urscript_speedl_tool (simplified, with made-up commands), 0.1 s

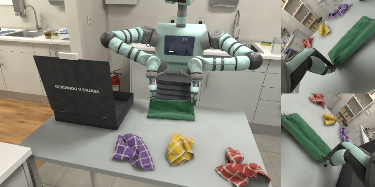R 72 533 1053, 1 100 9, -9 9 -99, 0, tips 12 34 106, 14 45 106, 5 38 53. L 285 534 1031, 1 100 8, 9 -8 99, 0, tips 13 -31 105, 15 -42 105, 5 -38 53. Base. Camera 598, 0 43 90, 100 -1 0

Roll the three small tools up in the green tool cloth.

right: speedl(in_tool([-0.010, 0.054, -0.031, 0.19, 0.00, 0.06]), a=5)
right: rq_move(254)
right: set_thumb([0.000, 0.000, 0.000])
right: set_index([0.000, 0.000, 0.000])
right: set_middle([0.000, 0.000, 0.000])
left: speedl(in_tool([0.005, -0.046, -0.031, -0.29, -0.02, -0.01]), a=5)
left: rq_move(254)
left: set_thumb([0.000, 0.000, 0.000])
left: set_index([0.000, 0.000, 0.000])
left: set_middle([0.000, 0.000, 0.000])
set_base([0.000, 0.000, 0.00])
